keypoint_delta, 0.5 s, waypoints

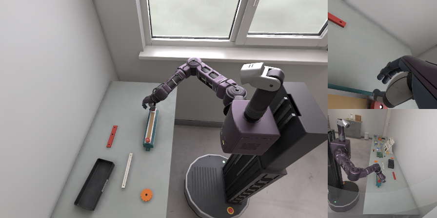R -133 869 697, 0 100 0, -86 0 51, 20, tips 14 29 103, 20 61 105, 6 62 105, -8 33 56, -18 33 50. Base. Camera 942, -3 78 62, 100 4 0

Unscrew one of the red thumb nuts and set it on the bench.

R527502500513500491489500513t500484502i500500500m500500500r500500500l500500500 B500500500
